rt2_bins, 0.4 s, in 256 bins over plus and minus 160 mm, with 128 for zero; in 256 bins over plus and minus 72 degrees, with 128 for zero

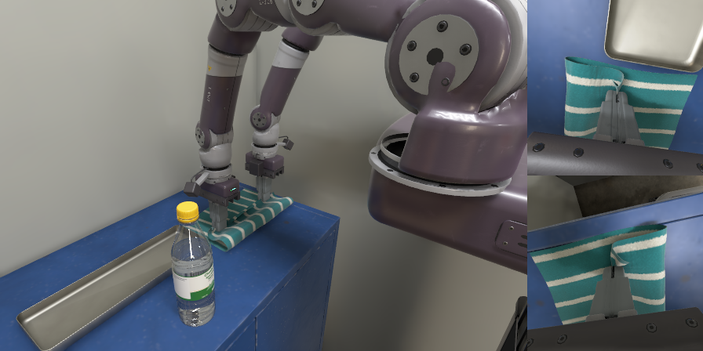R 490 -83 31, 0 0 -100, -100 -2 0, 2. L 487 95 29, -1 0 -100, 100 1 -1, 2. Base. Camera 17 538 456, 55 -72 -42, -79 -61 2

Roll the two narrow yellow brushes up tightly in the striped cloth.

0 128 128 128 128 128 128 179 128 128 128 128 128 128 187 128 128 128
